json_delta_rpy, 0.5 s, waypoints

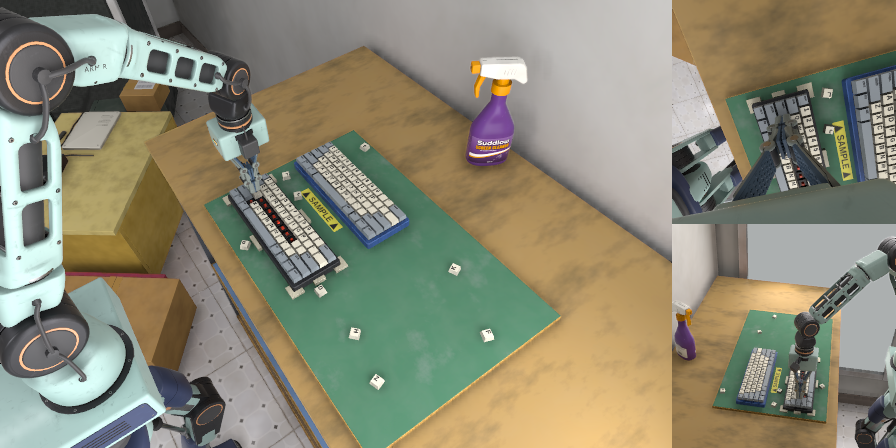R 439 214 1038, 0 10 -99, 100 -1 0, 0. Base. Camera 243 -511 1754, 30 56 -77, 83 -55 -8

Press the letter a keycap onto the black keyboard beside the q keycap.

{"arm": {"position": {"x": -1.7, "y": 1.9, "z": -20.6}, "rotation": {"roll": 2.0, "pitch": -0.3, "yaw": 0.0}}, "base": {"forward": -0.1, "left": 0.0, "turn_left": 0.0}}
